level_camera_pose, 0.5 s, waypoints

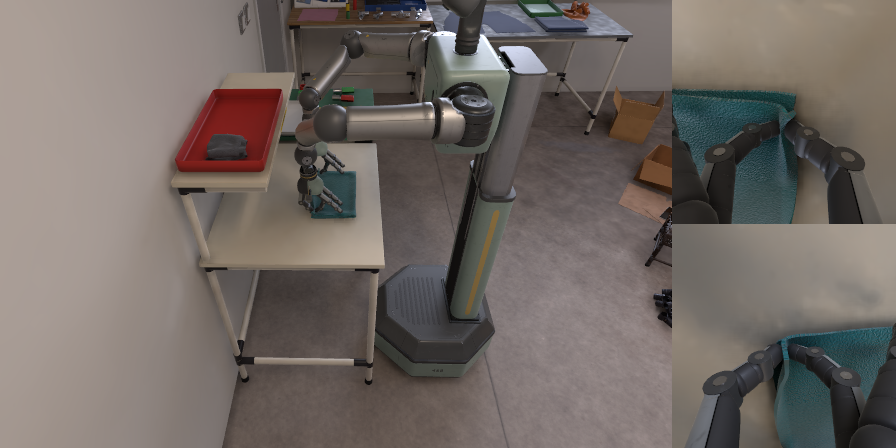R -94 1018 1453, 5 100 -1, 100 -5 -6, 1, tips 0 -9 145, 23 98 133, 0 10 146, -23 97 134. L -105 1020 1214, 6 100 0, -100 6 7, 1, tips 0 9 145, 23 -99 132, 0 -10 145, -23 -97 134. Base. Camera 1039, -2 67 74, 100 2 0
R476754613505600499600495494001t500500500i500500500m500500500r500500500 L474755554506600500400506507001t500500500i500500500m500500500r500500500 B500500500

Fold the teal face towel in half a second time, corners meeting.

R477752613505600499600495494000t500525486i500491507m500465478r500487508 L475752553505600499400505507000t500476486i500511508m500532481r500509506
